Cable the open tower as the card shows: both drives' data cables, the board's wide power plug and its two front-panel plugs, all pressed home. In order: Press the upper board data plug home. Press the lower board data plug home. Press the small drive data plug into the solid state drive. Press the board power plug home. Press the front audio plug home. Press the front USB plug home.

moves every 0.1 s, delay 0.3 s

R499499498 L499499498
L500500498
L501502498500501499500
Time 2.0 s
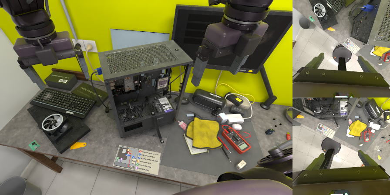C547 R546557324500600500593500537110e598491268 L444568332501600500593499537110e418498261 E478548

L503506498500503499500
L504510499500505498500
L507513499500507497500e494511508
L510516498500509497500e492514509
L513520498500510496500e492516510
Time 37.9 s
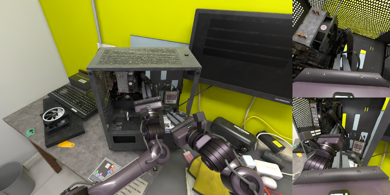C537 R525596352457521588587484546005e572626229 L500580387484446583596473502006e457611281 E500538

hold
L499499499
hold
hold
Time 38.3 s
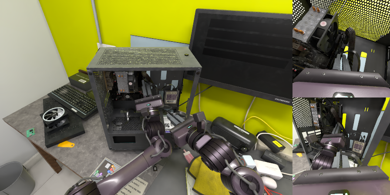C537 R525596352457521588587484546005e573626229 L500579389483442579596473501006e461609282 E500538

hold
hold
L498498499
L497498500
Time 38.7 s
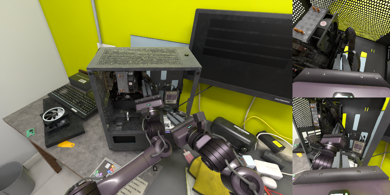C537 R525596352457521588587484546005e573626229 L500579389483442579596473501006e461609282 E500538

hold
L498499499
hold
hold
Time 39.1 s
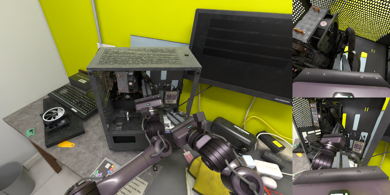C537 R525595352457521588587483546005e573626229 L500579389483442579596473501006e461609282 E500538

hold
L497500500502500499500
L497501502503499499500
L498501503
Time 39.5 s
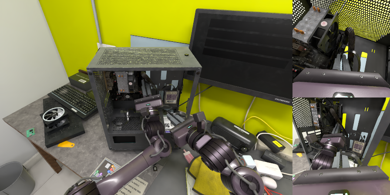C537 R525596352457521588587483546005e573626229 L500579389483442579596473501006e461609282 E500538

L498500503501500500500
L498499504
L499498504
hold
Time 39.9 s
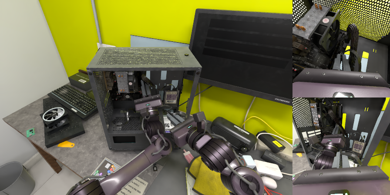C537 R525596352457521588587484546005e572626229 L499580391482439577596472501006e463607283 E500538

hold
hold
hold
L498499502
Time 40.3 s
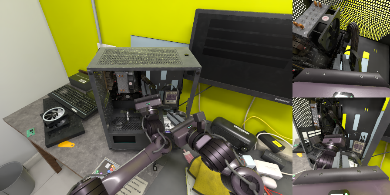C537 R525595352457521588587483546005e573626229 L499580392482439577596472501006e465607284 E500538

L498499503
hold
hold
hold
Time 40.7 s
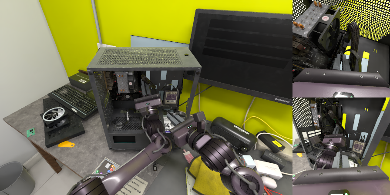C537 R525595352457521588587483546005e572626230 L499580392482439577596472501006e465606284 E500538

L499500503e501494505
Le500492508
hold
L498500502500500500500e499495506
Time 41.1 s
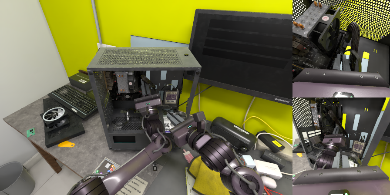C537 R525596352457521588587483546005e572626230 L499580392482438577596472501006e465606285 E500538

L498499500501500501500
L499499498502500501500
L499499496502500501500
L499498496502499501500
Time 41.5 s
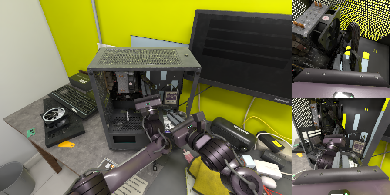C537 R525596352457521588587484546005e572626229 L499580392482437576596473500006e465604287 E500538

hold
L499499499
L498499501
L498499502
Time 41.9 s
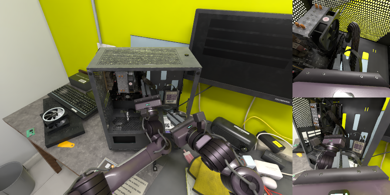C537 R525596352457521588587484546005e573626229 L499580391482435574597474501006e466603286 E500538

L499499503
L499499504
Le503493505
hold
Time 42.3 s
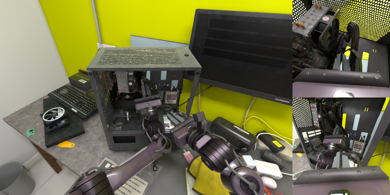C537 R525596352457521588587483546005e573626229 L499580392482435573597474501006e468602287 E500538

hold
hold
hold
hold
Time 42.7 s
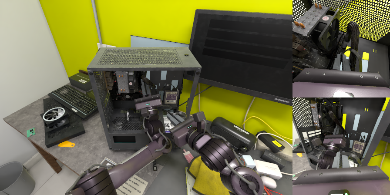C537 R525596352457521588587483546005e573626230 L499580392482434573596474501006e469601288 E500538

hold
L499500500500500500500
hold
hold
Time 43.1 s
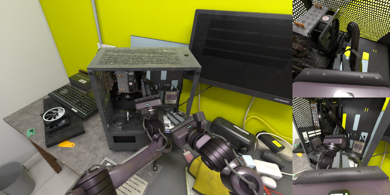C537 R525596352457521588587483546005e573626230 L499580393482434573596474501006e469601288 E500538

hold
L499499499500500500500
hold
hold
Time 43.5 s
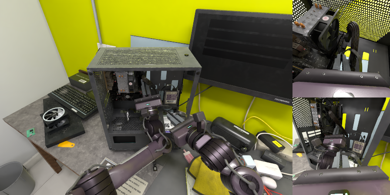C537 R525596352457521588587483546005e573626229 L499580392481434573596474501006e469601288 E500538

hold
hold
L499499498
hold
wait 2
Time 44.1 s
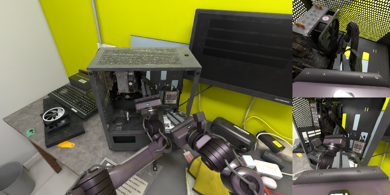C537 R525596352457521588587483546005e573626229 L499580392481434573596474501006e468601287 E500538

L499499498500500500515
L499499498500500500504
L499500499
L500501500498501500500
L498504501495500499500
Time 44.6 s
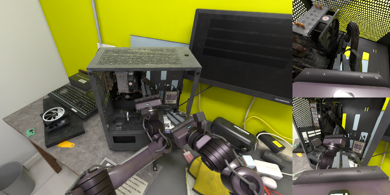C537 R525596352457521588587483546005e573626229 L499580392481434573596474501006e468601287 E500538

L498506501494501499500e492508496
L500507500494501500500e491510494
L500504498494501500500e488510494
L500504496492502501500e483512493
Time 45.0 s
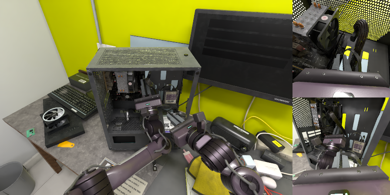C537 R525596352457521588587483546005e573626229 L500580392482437576596473501009e466603287 E500538

L499506494489503503500e474514492
L498508493487504504500
L499508492486505506500
L498509490486507507500
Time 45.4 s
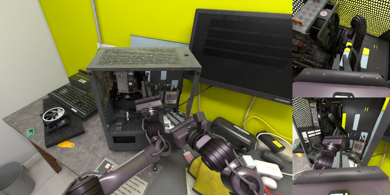C537 R525596352457521588587484546005e572626229 L500583392484446583597475502009e457609283 E500538

L497510487487509508500
L495511485489511509500
L494511485490512509500
L493511484490512509517
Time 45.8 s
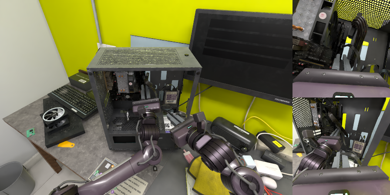C537 R525596352457521588587484546005e573626229 L500588388496464593599484498009e440613279 E500538

L492510483491511510500
L489511480491510512500
L484512477492508514500
L480511475493506515500e455480486
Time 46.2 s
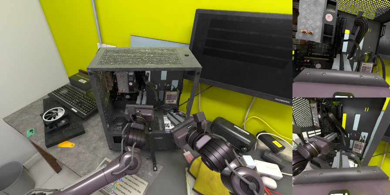C537 R525596352457521588587483546005e573626229 L498593382517481597598497482009e420611274 E500538

L478512475493506515500
L477512475494506515500
L477512475494506516500
L478512475493506516500
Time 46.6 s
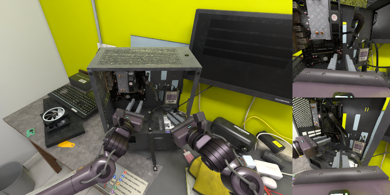C537 R525595352457521588587483546005e573626229 L490598372530498595594515470026e400603267 E500538

L478512475493505515500
L480510477494504513500
L486507484496503510500
L493504491498502506500
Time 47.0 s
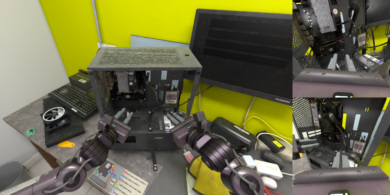C537 R525595352457521588587483546005e573626229 L480604361537516591585533460026e385590259 E500538

L498502496499501502500
hold
hold
hold
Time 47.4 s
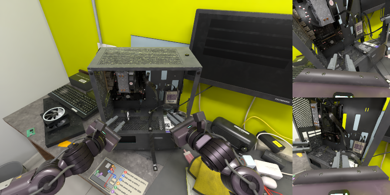C537 R525595352457521588587483546005e573626230 L475607355538525589579541454026e380583255 E500538

hold
L501499499
L502499499
hold
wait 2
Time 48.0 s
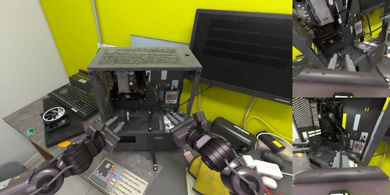C537 R525595352457521588587483546005e573626229 L475607355538525589579541454026e380583255 E500538

Re513497503
Re528493506
R501499499501500500500e535490508
Re535488509
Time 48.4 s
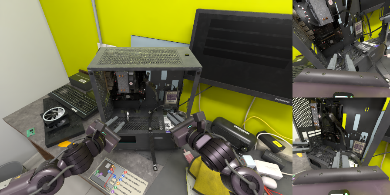C537 R525596352457521588587483546005e575626230 L475607355538525589579541454026e381583255 E500538

Re533486510
Re532484511
Re531483512
Re529482513
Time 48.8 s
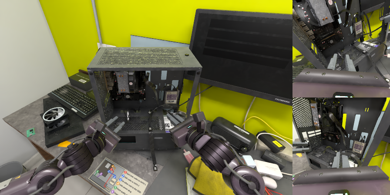C537 R525596352457520588587483546005e590621233 L475607355538525589579541454026e380583255 E500538

R500499499e525483513
R492499506504504502500e499500510
R482500515508510504500e466521509
R475501519510513505500
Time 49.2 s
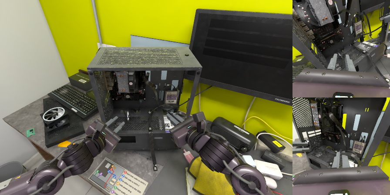C537 R525595352457520588587483546005e603613238 L475607355538525589579541454026e380583255 E500538

R474502519510514505500
R475501518510515504500
R477500517509515503500
R478499517508515502500
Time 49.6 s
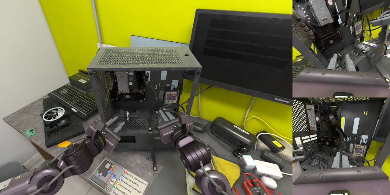C537 R515596360472506596595485529005e585623242 L475607355538525589579541454026e381583255 E500538

R479498517507516501500
R481496517507515501500
R483494517507512501500
R488491518506506500500
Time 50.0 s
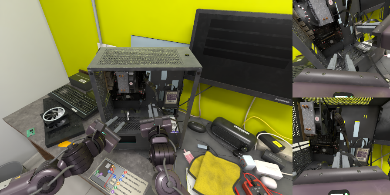C537 R506596368495493600599486504005e560626250 L475607355538525589579541454026e381583255 E500538

R494487519505499499500
R500484520506494498500
R503483519507491497500
R503486517508491494500
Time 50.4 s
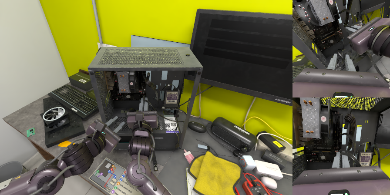C537 R500592377504483598599486493005e549623258 L475607355538525589579540454026e381584255 E500538

R502489515510493492500
R502492513511496493500
R501494510510497495500
R500496507508498497500
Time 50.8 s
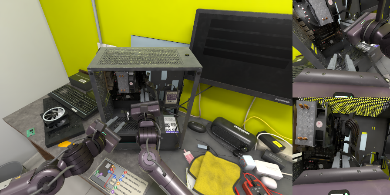C537 R500587385491471595597478502005e557622265 L475607355538525589579541454026e381583255 E500538

R501497505505499499500
R501499502503500500500
R501499502
hold
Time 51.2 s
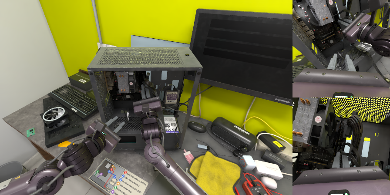C537 R500585389487460591596472502005e559620269 L475607355538525589579541454026e381583255 E500538

hold
hold
hold
R500498500502499500500
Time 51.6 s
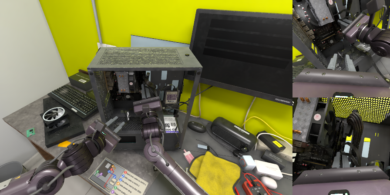C537 R500585390487460591596472501005e558619269 L475607355538525589579540454026e381583255 E500538

R500497502504499500500
R499497504504499500500
R499497505
R499498505501499500500
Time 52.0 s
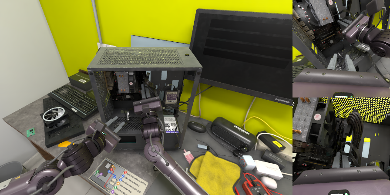C537 R500585390486457589596472501005e558619270 L475607355538525589579541454026e380583255 E500538

R499499505
R499501504500500500500
hold
hold
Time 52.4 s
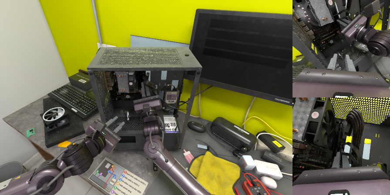C537 R500584392486454588596473501005e557618272 L475607355538525589579541454026e380583255 E500538

R500501504
hold
R500501505
hold
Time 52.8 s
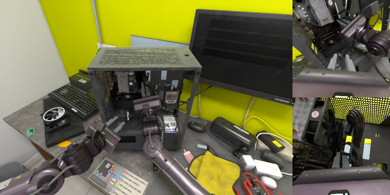C537 R500584393486454588596473501005e556618273 L475607355538525589579541454026e380583256 E500538

hold
hold
hold
R500501501
R500502499498500499500
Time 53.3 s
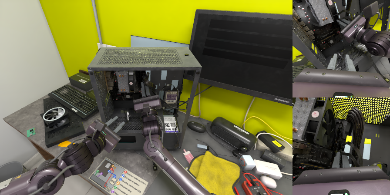C537 R500584393486454587596473501005e556618273 L475607355538525589579541454026e380584256 E500538

R500502498
R501503497498500500500
hold
hold
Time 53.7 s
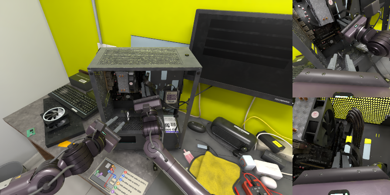C537 R500584392486455588596473501005e557618271 L475607355538525589579541454026e381583255 E500538

R500502500
R500502502
R500502503
R500503504
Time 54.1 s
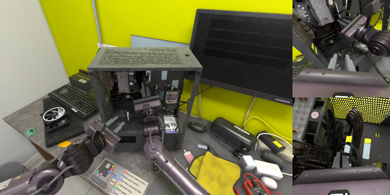C537 R500584392486455588596473501005e557618271 L475607355538525589579541454026e381583255 E500538

R501503504
hold
hold
hold
